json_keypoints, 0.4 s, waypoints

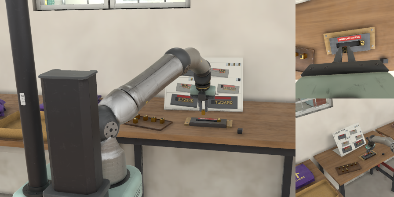R 776 -228 83, 33 -1 -94, -4 -100 0, 15. Base. Camera -883 -385 608, 93 24 -27, 24 -97 -3
{"arm": {"points": [735.9, -226.7, 196.6, 776.6, -210.6, 83.5, 775.1, -245.6, 83.4]}, "base": [0.0, 0.0, 0.000]}

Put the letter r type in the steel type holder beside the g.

{"arm": {"points": [746.4, -271.4, 173.0, 787.3, -261.2, 60.2, 787.3, -281.2, 60.1]}, "base": [0.2, 0.0, 0.000]}
